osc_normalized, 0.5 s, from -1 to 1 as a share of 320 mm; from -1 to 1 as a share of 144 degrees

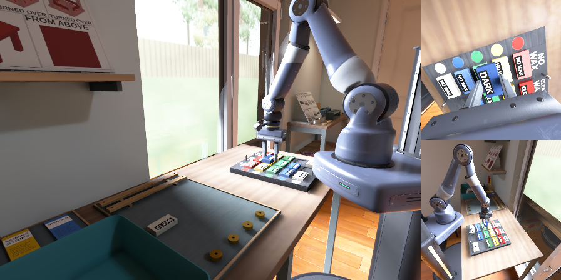R 235 -284 88, 1 0 -100, 70 -71 0, 39. Base. Camera 603 597 395, -12 -96 -24, -99 13 -1

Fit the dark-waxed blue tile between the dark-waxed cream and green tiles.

[-0.374, -0.149, -0.002, 0.000, 0.001, 0.002, 0.45, 0.000, 0.000, 0.000]
